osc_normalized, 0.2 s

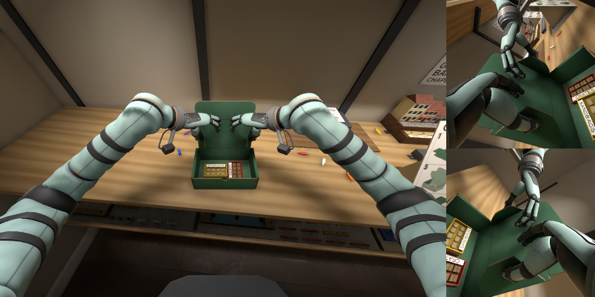R 533 -63 1021, 33 20 -92, 38 87 33, 55, tips 12 6 105, 18 73 106, 3 74 106. L 534 47 1020, 33 -21 -92, -36 87 -33, 52, tips 12 -7 105, 18 -71 106, 3 -73 105. Base. Head 0 39. Camera 149 0 1362, 68 0 -73, 0 -100 0

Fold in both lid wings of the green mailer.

[0.001, 0.009, 0.000, 0.000, 0.000, 0.000, -0.62, 0.007, -0.024, -0.004, 0.000, 0.000, 0.000, 0.000, 0.000, 0.000, 0.001, -0.007, -0.002, 0.000, 0.000, 0.000, -0.56, 0.005, 0.013, -0.002, 0.000, 0.000, 0.000, 0.000, 0.000, 0.000, 0.000, 0.000, 0.000, 0.000, 0.000]
